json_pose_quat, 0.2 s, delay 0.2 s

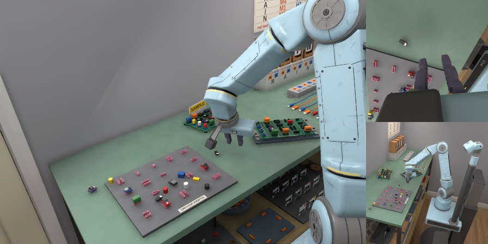R 452 -56 96, 15 -30 -94, -88 -47 1, 25. Base. Camera -110 469 577, 75 -47 -47, -57 -82 -8
{"arm": {"position": [0.452, -0.056, 0.096], "rotation": [0.091, 0.847, -0.504, 0.141], "gripper": 0.025}, "base": [0.000, 0.000, 0.000]}

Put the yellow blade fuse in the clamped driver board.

{"arm": {"position": [0.452, -0.010, 0.095], "rotation": [0.032, 0.967, -0.231, 0.103]}}
